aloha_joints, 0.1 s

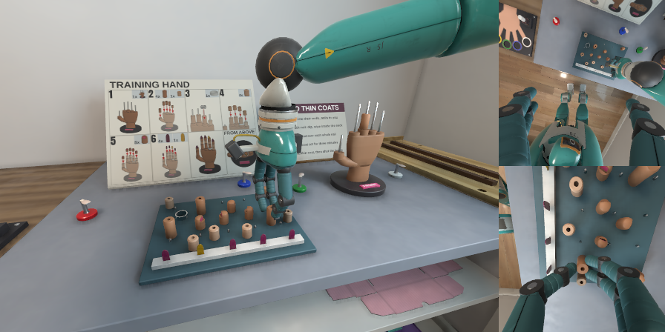R joints 78 66 -74 104 -98 76 -116, 466 -239 48, 1 1 -100, 99 -13 1, 11, tips 0 -15 146, 12 13 147, -12 12 148. L joints 129 28 -69 69 -67 106 -15, 435 -66 406, 0 0 -100, 0 -100 0, 126, tips 0 75 145, 12 -74 147, -12 -74 147. Torso joints 460. Base. Head -28 22. Camera 189 -44 264, 82 -44 -38, -47 -88 0
[2.256, 0.482, -1.203, 1.209, -1.174, 1.842, -0.264, 1.00, 0.000, 0.075, 0.145, 0.012, -0.074, 0.147, -0.012, -0.074, 0.147, 1.358, 1.148, -1.292, 1.817, -1.711, 1.324, -2.032, 0.08, 0.000, -0.015, 0.146, 0.012, 0.013, 0.147, -0.012, 0.012, 0.148, 0.460, 0.000, 0.000, 0.000, -0.489, 0.384]

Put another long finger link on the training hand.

[2.257, 0.482, -1.203, 1.209, -1.174, 1.842, -0.264, 1.00, 0.000, 0.075, 0.145, 0.012, -0.074, 0.147, -0.012, -0.074, 0.147, 1.359, 1.148, -1.292, 1.817, -1.711, 1.324, -2.031, 0.00, 0.000, -0.009, 0.143, 0.012, 0.009, 0.145, -0.012, 0.008, 0.145, 0.460, 0.000, 0.000, 0.000, -0.491, 0.383]
